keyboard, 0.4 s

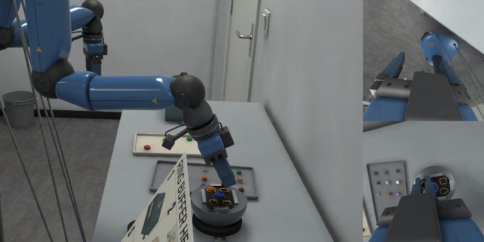R 130 527 974, 46 89 2, 3 0 -100, 13. L -275 504 1608, 0 100 0, 35 0 -94, 94. Base. Camera 1486, 2 37 93, 100 -5 0

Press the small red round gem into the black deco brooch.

R> f14 x13
